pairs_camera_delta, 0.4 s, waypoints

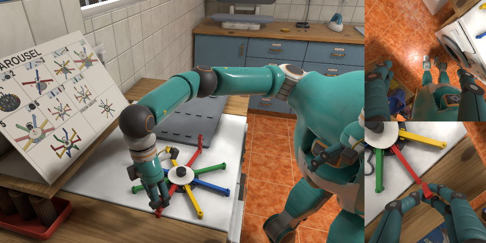R -67 201 639, 12 86 50, 57 35 -74, 0, tips 0 -7 144, 12 13 147, -12 -1 143. L 328 132 503, 1 84 54, -51 -46 72, 126, tips 0 75 145, 12 -74 147, -12 -74 147. Base. Camera 589, -1 -84 -54

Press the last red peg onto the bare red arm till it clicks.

R: position x=-3 y=+0 z=+8 rotation rx=-0.9 ry=+0.7 rz=-0.2 thumb thumb_x=+0 thumb_y=+17 thumb_z=-9 index index_x=+0 index_y=-26 index_z=-14 middle middle_x=+0 middle_y=-9 middle_z=-5 | L: position x=+0 y=+0 z=+0 | base forward=+0 left=+0 turn_left=+0.0
